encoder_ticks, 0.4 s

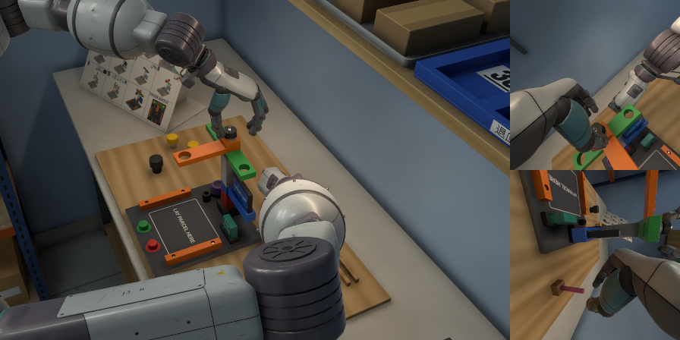R joints 123 20 -124 90 68 -1 -29, 826 147 129, 72 25 -64, -32 95 1, 13, tips 22 34 153, 23 81 154, 8 54 93. L joints 130 62 -101 115 74 -62 44, 712 242 294, 0 0 -100, -97 25 0, 53, tips 26 -19 154, 30 -93 154, 6 -93 155. Torso joints 482. Base. Camera 268 -699 1057, 35 67 -65, 90 -44 3
3444,2274,643,3069,2824,2035,1715,13,22,34,153,23,81,154,8,54,93,3522,2754,900,3354,2889,1343,2548,53,26,-19,154,30,-93,154,6,-93,155,482,0,0,2048

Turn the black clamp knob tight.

3450,2276,644,3073,2824,2033,1715,13,22,33,153,23,82,154,8,54,93,3529,2728,888,3287,2916,1363,2502,50,17,-24,153,30,-94,155,6,-93,155,480,0,0,2048
